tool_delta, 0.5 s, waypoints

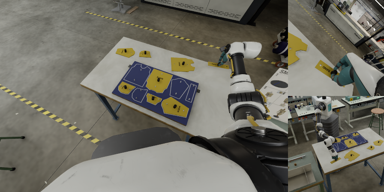R 516 558 572, 1 100 4, 23 -4 97, 4, tips 15 33 124, 16 60 125, 7 45 63, -10 43 56, -22 42 51. Base. Camera 1489, 0 87 49, 100 0 0

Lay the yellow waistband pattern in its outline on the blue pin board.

R500500501500500500496t501511497i502490497m500500500r500500500l500500500 B569619448
